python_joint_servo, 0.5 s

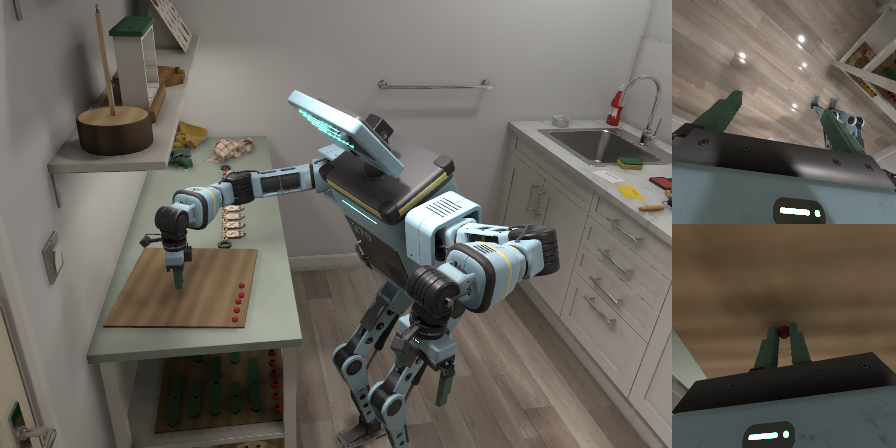R joints 109 28 -76 65 78 -96 58, 638 -235 39, 0 -1 -100, -39 -92 1, 16. L joints 17 114 12 85 114 -92 0, 428 579 214, 0 0 -100, 0 -100 0, 110. Torso joints 395. Base. Camera 1034 1158 977, -50 -73 -47, -84 55 4
right.servo_j([1.898, 0.493, -1.332, 1.127, 1.368, -1.668, 1.012])
right.gripper.move(0.016)
left.servo_j([0.296, 1.991, 0.205, 1.487, 1.982, -1.604, 0.008])
left.gripper.move(0.110)
torso.move(0.395)
base.move(0.000, 0.000, 0.000)

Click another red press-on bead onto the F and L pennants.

right.servo_j([1.890, 0.834, -1.297, 1.483, 1.439, -1.722, 1.030])
right.gripper.move(0.000)
left.servo_j([0.296, 1.991, 0.205, 1.486, 1.982, -1.604, 0.007])
